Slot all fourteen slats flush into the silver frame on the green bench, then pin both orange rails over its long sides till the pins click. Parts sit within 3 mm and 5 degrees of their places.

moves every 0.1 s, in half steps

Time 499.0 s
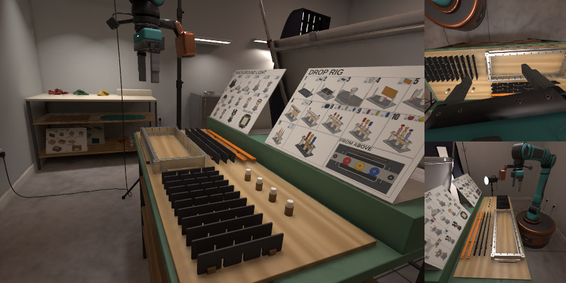C516 R453507417500600500447500585110

R499498497
E502510
E507535
E512566
E517590
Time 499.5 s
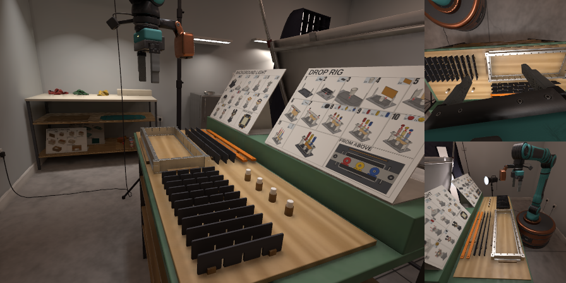C516 R453507417500600500447500585110

E518595
E514577
hold
hold
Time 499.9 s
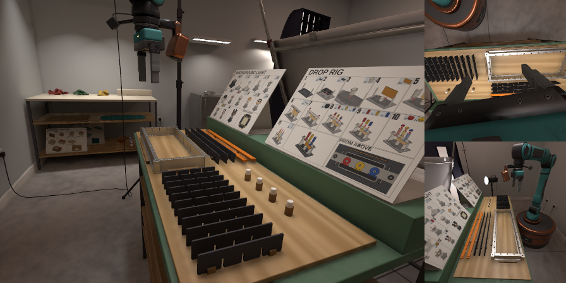C516 R453507417500600500447500585110

hold
hold
hold
hold
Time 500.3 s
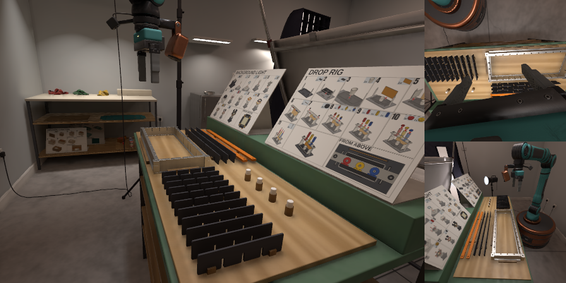C516 R453507417500600500447500585110

hold
R516514486500502500460
R535534474500504500460
R556558462500506500460
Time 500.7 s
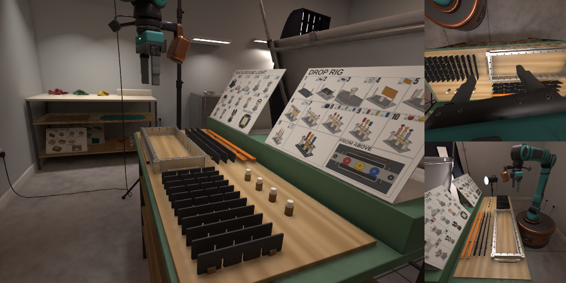C516 R456510415500600500448500586078

R570574454500506500460
R576582450500508500460
R576586449501508498500
R571588451501508498500
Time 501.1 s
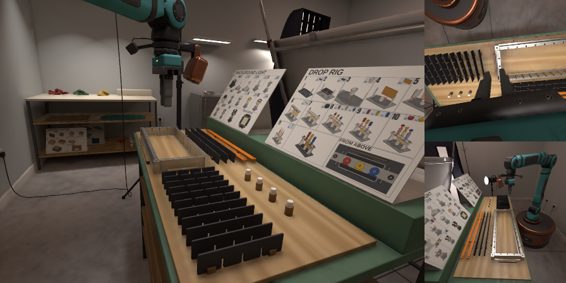C516 R469525407499600500452500588019

R569592453501510498500
R565596458501512498500
R560600461501512498500
R549598468498512499500
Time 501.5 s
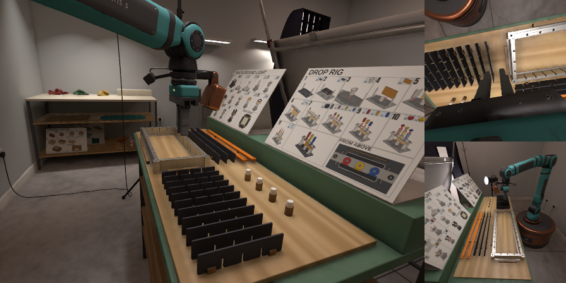C516 R482543399500600501459499591019

R536590475498510499500
R522572484
R511552489501502498500
R502528494
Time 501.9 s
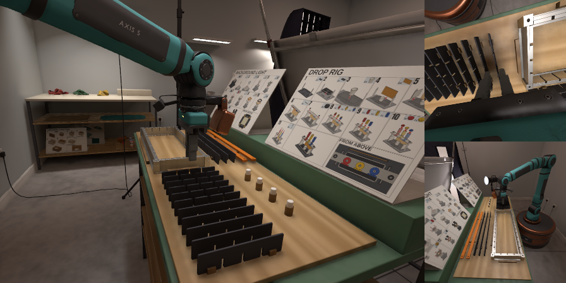C516 R487556396499600500463500593019

hold
hold
hold
hold
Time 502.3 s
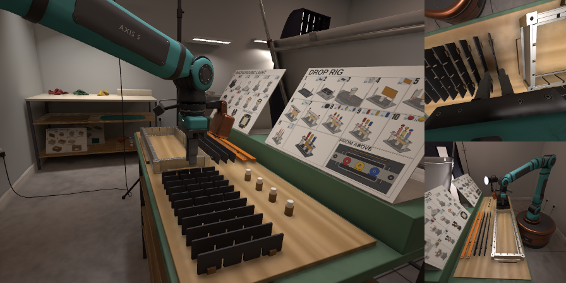C516 R487559396500600500463500593019

hold
R499496497
hold
hold
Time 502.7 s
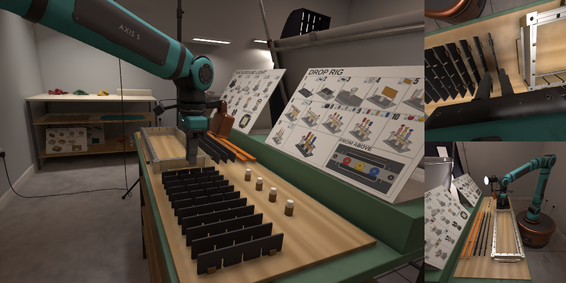C516 R487559396500600500463500593019

R499496497
hold
hold
R498498499
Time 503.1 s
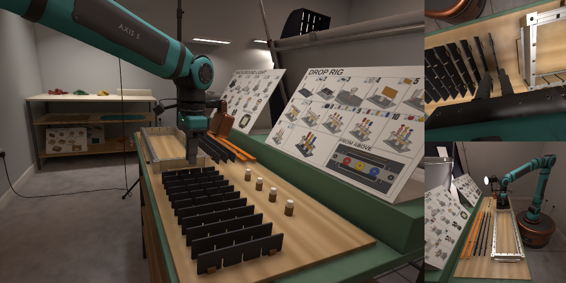C516 R487558396500600500463500593019

R497508501
R495528502
R495544502500502500500
R494548504
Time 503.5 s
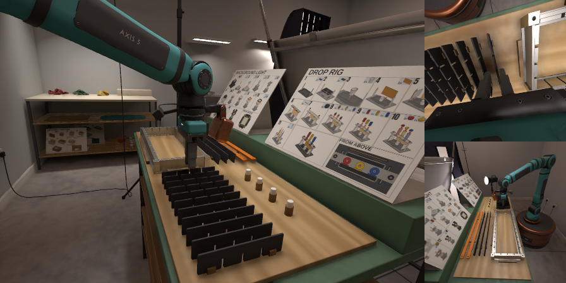C516 R487563396500600500463500593019

R495538502
hold
hold
hold
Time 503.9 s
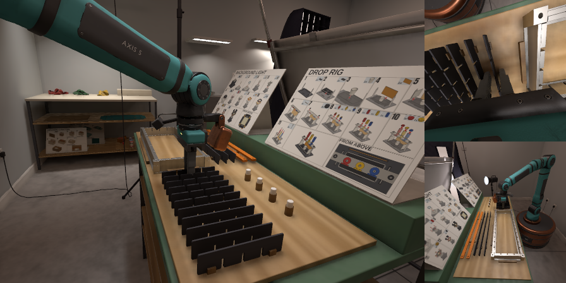C516 R486568397500600500463500593019

R498498499500500500480
hold
hold
hold
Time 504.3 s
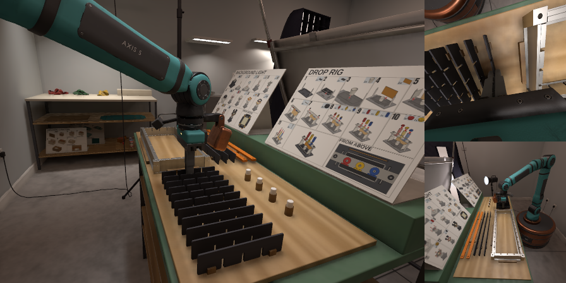C516 R486568397500600500463500593002

hold
hold
R501470498
R499444502
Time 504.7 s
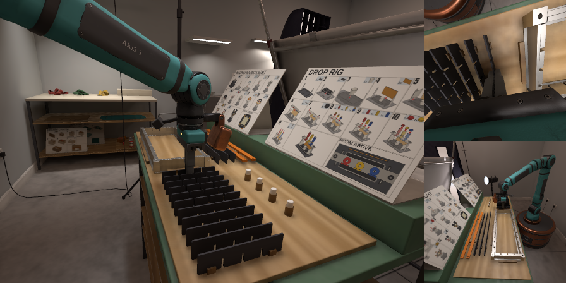C516 R486567397500600500463500593002

R490418520
R481414544
R469432574
R460460596501500498500
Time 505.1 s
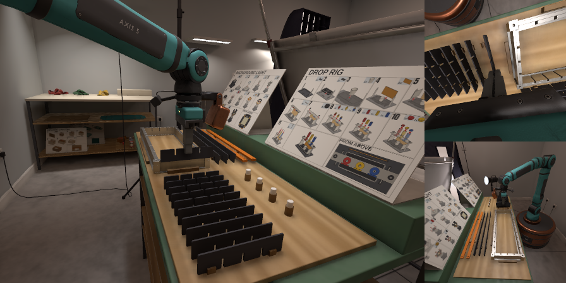C516 R483553404500600500464500593002

R454484611
R452494617
R452498617
R453498615503500499500
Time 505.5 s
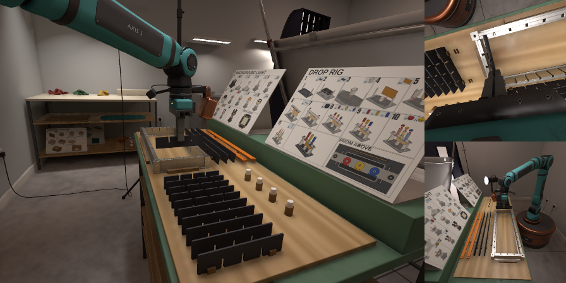C516 R475551425501600500464501593002

R453498615
R454498613
R453498615
R453496615503500499500
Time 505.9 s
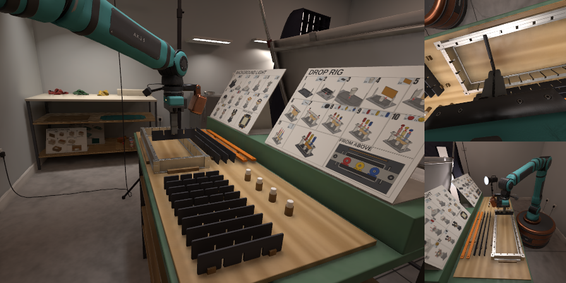C516 R466551446502600500464501593002

R453496615
R454496613
R454498613
R453498615503500499500
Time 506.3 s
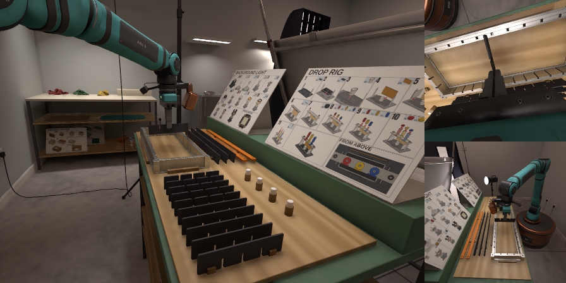C516 R458551468503600501464500593002

R453498615
R453498615
R454498613
R454500611501500498500
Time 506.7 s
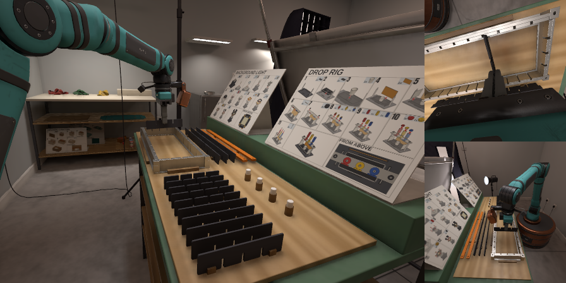C516 R449551489504600501463500593002

R457504604
R462512591
R474518565
R482520540
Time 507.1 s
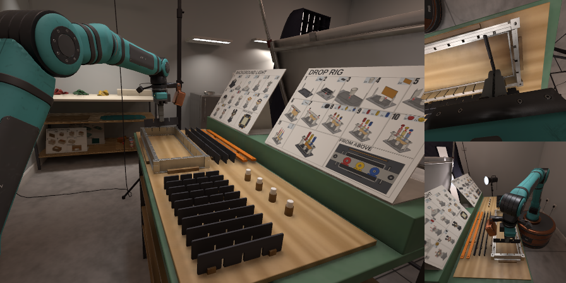C516 R442554507505600501464501593002

R491512518
hold
hold
hold
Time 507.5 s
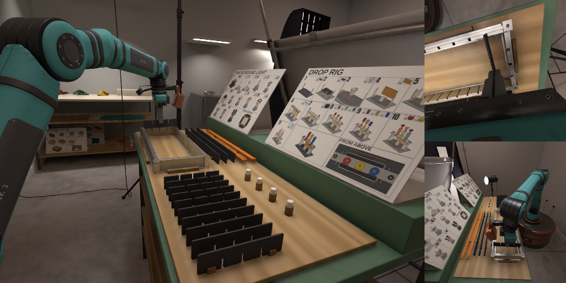C516 R441556510505600501463500593002

hold
hold
hold
R500496496
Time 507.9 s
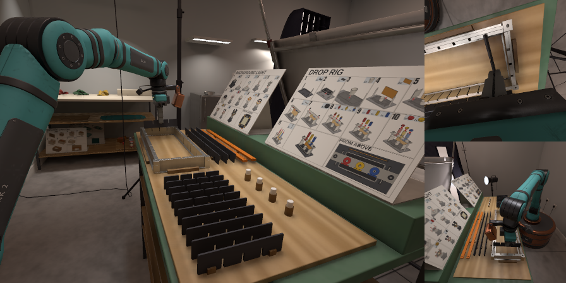C516 R441556510505600501463500593002

hold
hold
hold
R501500498503500499500
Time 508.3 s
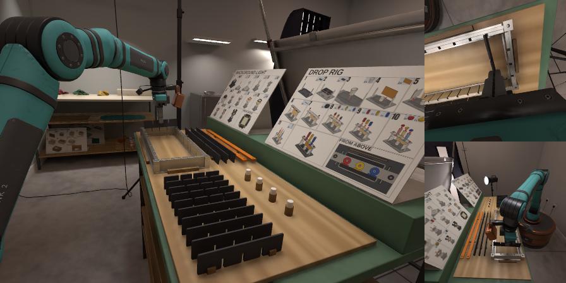C516 R441556509505600501463500593002

R501504498
R501508498
R499510497
R497508497
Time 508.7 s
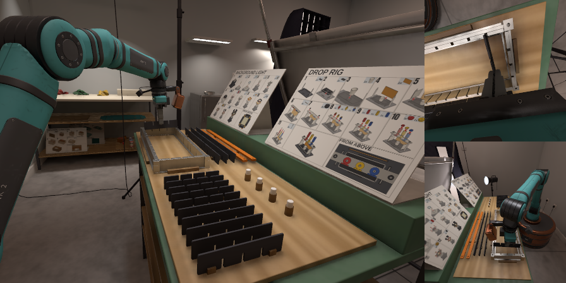C516 R442557509505600502463500593002

R493502495
R495500496499500504500
R499502497497498507500
R503510499496500509500
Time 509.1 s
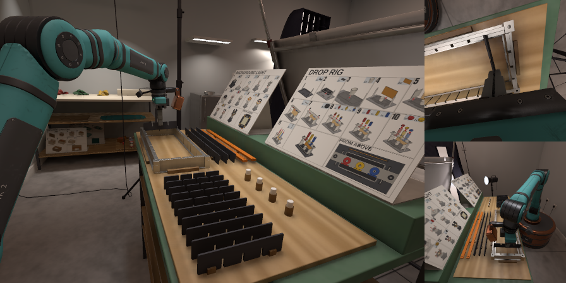C516 R441558509504600502463500593002

R503514499
R501518498
R499518497
R499522497
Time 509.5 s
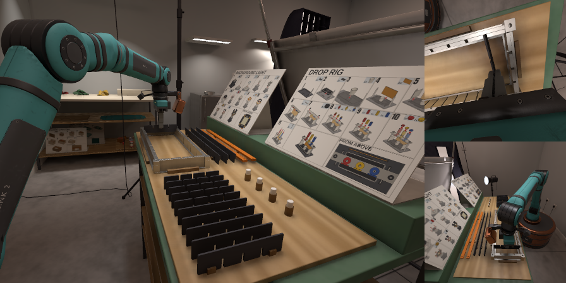C516 R441562509500600500463500593002

R499522497
R499522497
R499518497
R499510497
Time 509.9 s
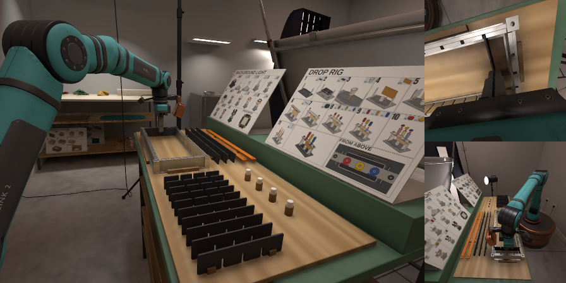C516 R441567509500600500463500593002

hold
hold
R501500498500500500518
hold
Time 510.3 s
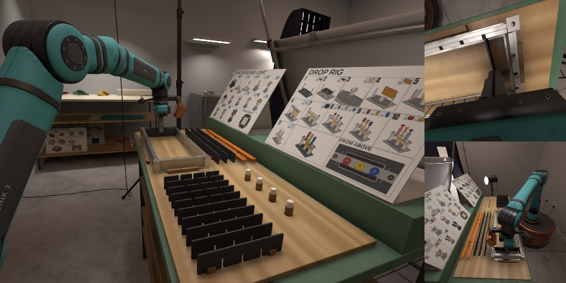C516 R441567509500600500463500593012

hold
hold
hold
hold
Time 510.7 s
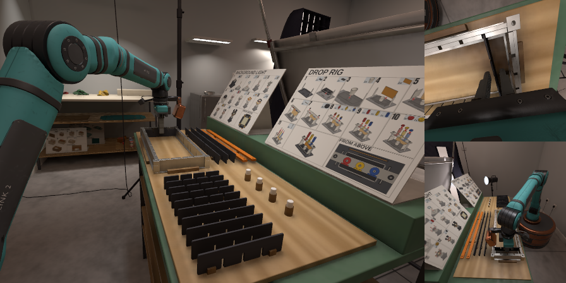C516 R441567509500600500463500593020

R500468496
R503444488
R516434455
R531446420
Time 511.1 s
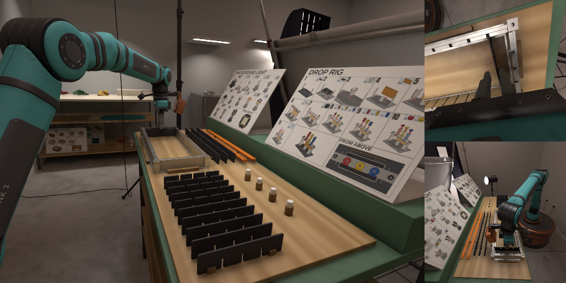C516 R442560507500600500463500593020

R542466392
R546482383
R546494378
R546496378
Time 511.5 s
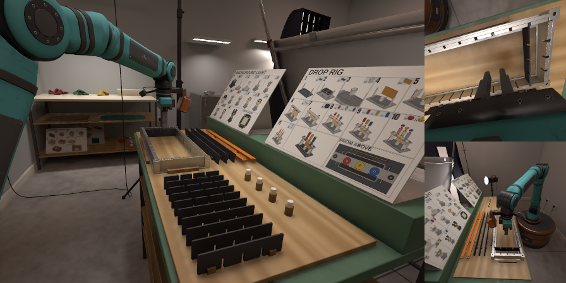C516 R450557487500600501463499593020

R546496376
R547496379
R547496379
R547496379
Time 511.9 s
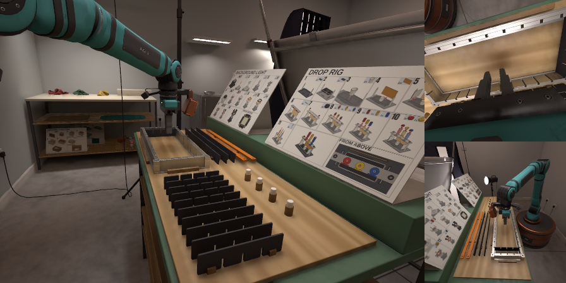C516 R459556465500600501464499593020

R546496378
R546496378
R546496378
R547496379
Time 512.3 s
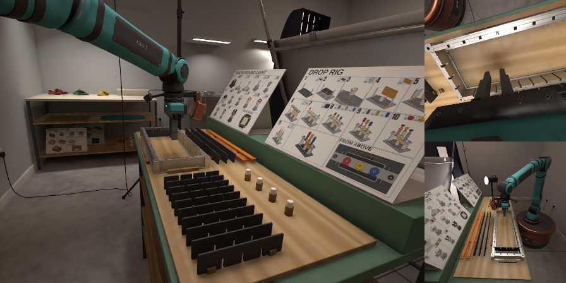C516 R468556443500600501464499593020

R547496379
R547498379
R546498378
R546498378
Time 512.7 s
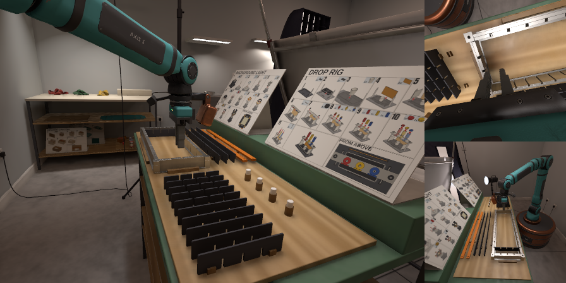C516 R476557421500600501463499593020

R547498379
R547502381
R544508388
R536514402
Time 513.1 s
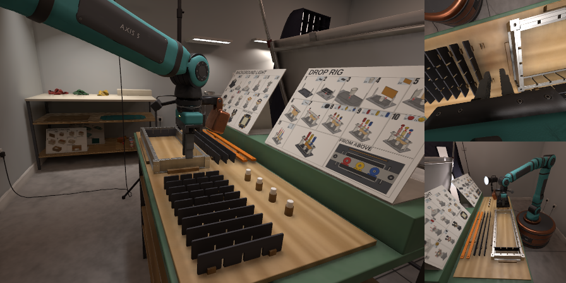C516 R485557399500600501464499593020

R528520429
R517524455
R508518480
hold
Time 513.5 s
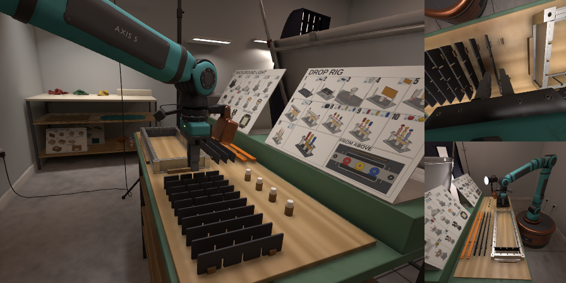C516 R489561390500600501463499593020

hold
hold
hold
hold
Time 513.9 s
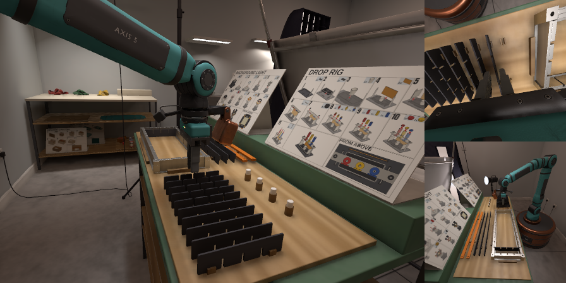C516 R489562389500600500463500593020

hold
R500498500
hold
hold
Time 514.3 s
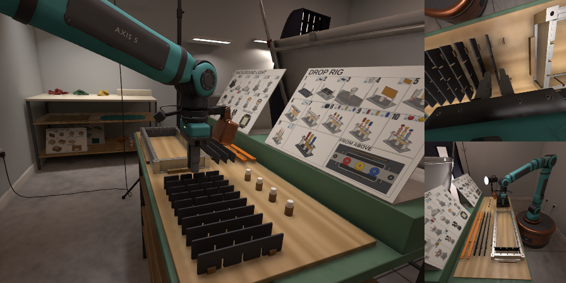C516 R489562389500600500463500593020

R498498499
hold
R498500499
R499512497
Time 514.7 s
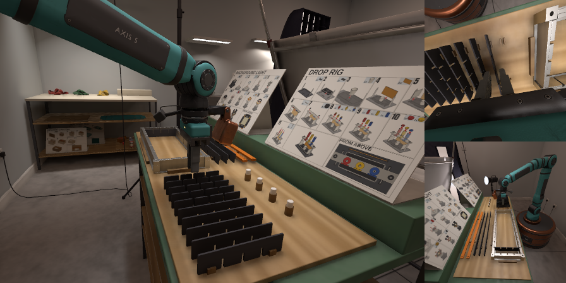C516 R489562390500600500463500593020

R499524497
R499530497
R498528499
R498518499
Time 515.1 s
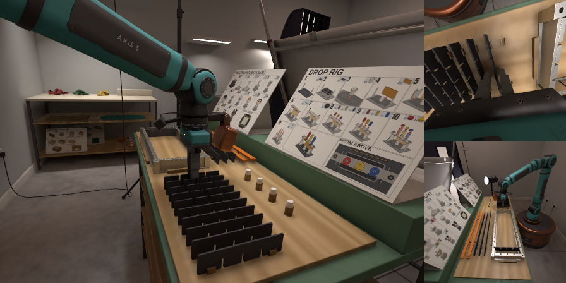C516 R489566389500600500463500593020

hold
hold
R499498497500498500480
hold
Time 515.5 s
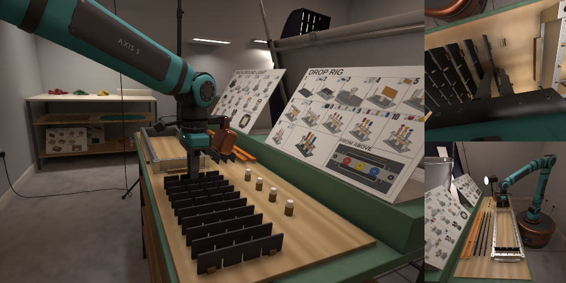C516 R489568389500600500463500593012

hold
hold
hold
hold
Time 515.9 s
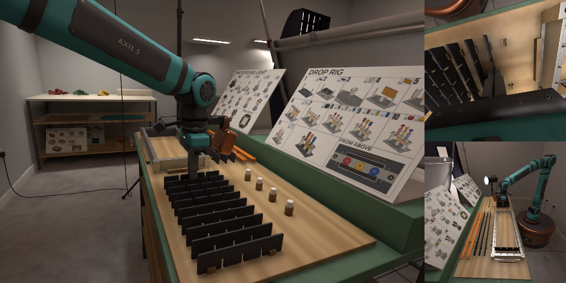C516 R489568389500600500463500593002

R498470499
R499442504
R489418522
R479416546
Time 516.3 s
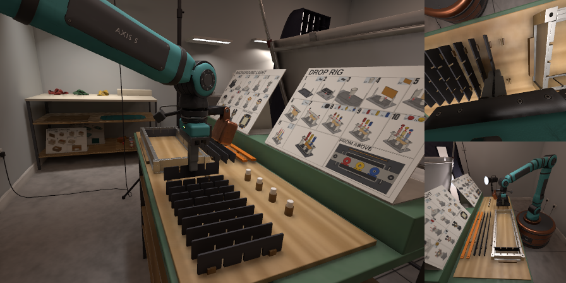C516 R489562390500600500463500593002

R467434577
R460460600501500498500
R455484613
R453494617
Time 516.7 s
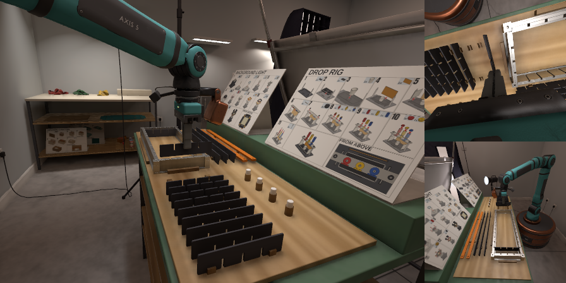C516 R482551407501600500463500593002

R451498616
R451498616503502499500
R451498616
R453498617503500499500
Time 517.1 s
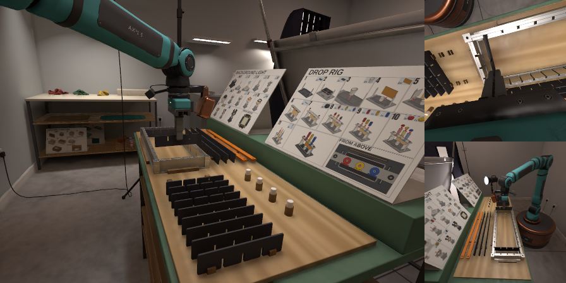C516 R473551429502600500463500593002

R455498615
R453498615503500499500
R452498614
R452498616501500498500
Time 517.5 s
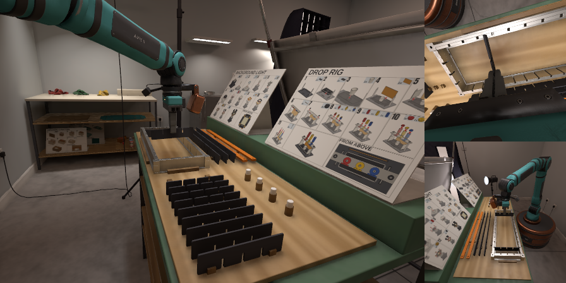C516 R465551451503600501463500593002

R452498616
R452498616503500499500
R452498615503500499500
R453498613
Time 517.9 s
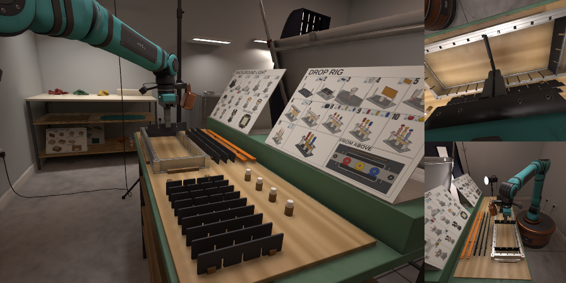C516 R456551473504600501463500593002

R459504604
R463510593503500499500
R472518566
R482520540
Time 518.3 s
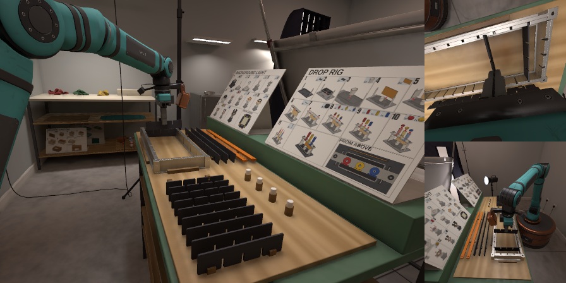C516 R449554490505600501463500593002

R491514518
hold
R498498499
hold
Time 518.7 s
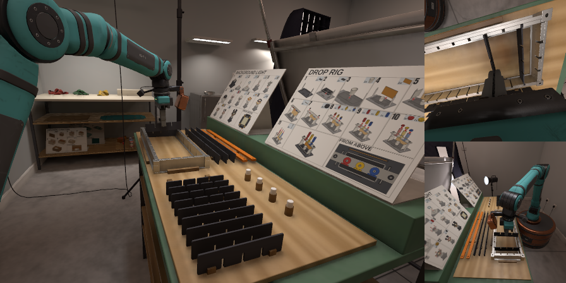C516 R448556493505600502463500593002

hold
hold
hold
R500496496
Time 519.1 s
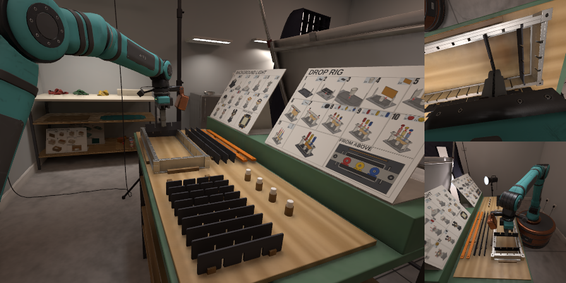C516 R448556493505600502463500593002

hold
hold
hold
R501500498
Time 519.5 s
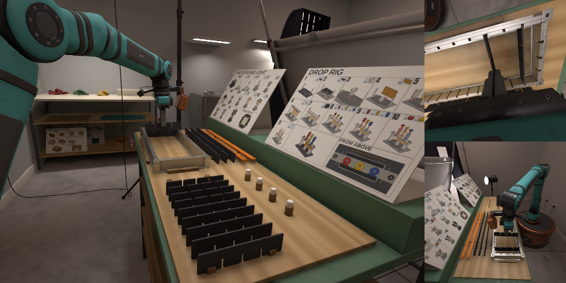C516 R448556493505600502463500593002

R501504498
R501508498
R499510497501500498500
R497506497
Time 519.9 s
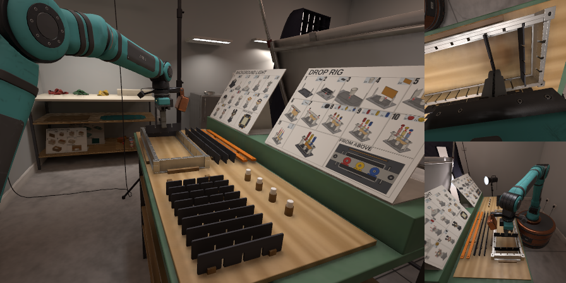C516 R448558493505600502463500593002

R493502495500500500500
R496502494499500504500
R500504496497500507500
R501510498496500509500
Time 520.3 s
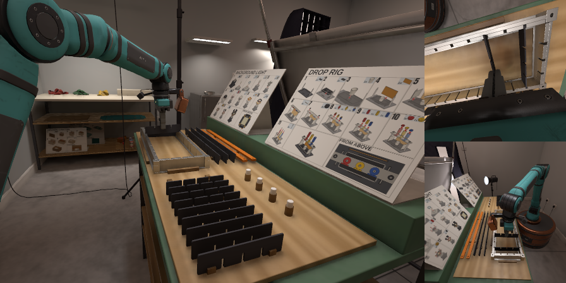C516 R448559492503600501463500593002

R503514499
R501518498
R501520498
R499522497
